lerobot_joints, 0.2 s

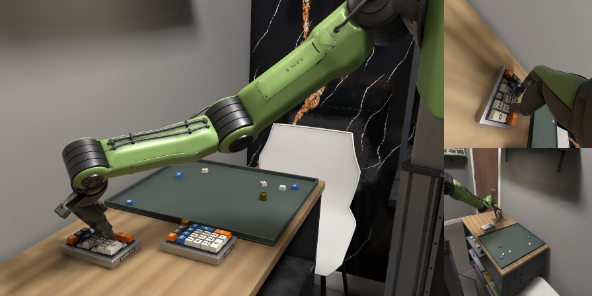R joints 22 42 58 -100 59, 366 -596 51, -46 12 -88, -6 -99 -10, 9, tips 15 29 124, 15 64 125, 6 44 75, -10 41 66. Torso joints 729. Base. Camera 886 102 500, -76 -57 -31, -60 80 1
{"j1.pos": 22.5, "j2.pos": 42.4, "j3.pos": 58.0, "j4.pos": -100.0, "j5.pos": 59.0, "grip.pos": 10, "thumb_x.pos": 15.4, "thumb_y.pos": 29.2, "thumb_z.pos": 124.5, "index_x.pos": 15.1, "index_y.pos": 63.8, "index_z.pos": 125.2, "middle_x.pos": 5.9, "middle_y.pos": 43.6, "middle_z.pos": 74.6, "ring_x.pos": -9.7, "ring_y.pos": 40.6, "ring_z.pos": 65.7, "t1.pos": 729.2, "forward.pos": 0.0, "left.pos": 0.0, "turn_left.pos": 0.0}

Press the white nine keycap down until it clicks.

{"j1.pos": 22.8, "j2.pos": 42.0, "j3.pos": 56.8, "j4.pos": -99.2, "j5.pos": 58.9, "grip.pos": 10, "thumb_x.pos": 15.2, "thumb_y.pos": 28.6, "thumb_z.pos": 124.5, "index_x.pos": 15.0, "index_y.pos": 64.2, "index_z.pos": 125.5, "middle_x.pos": 5.7, "middle_y.pos": 43.8, "middle_z.pos": 74.7, "ring_x.pos": -9.7, "ring_y.pos": 40.6, "ring_z.pos": 65.8, "t1.pos": 729.3, "forward.pos": 0.0, "left.pos": 0.0, "turn_left.pos": 0.0}
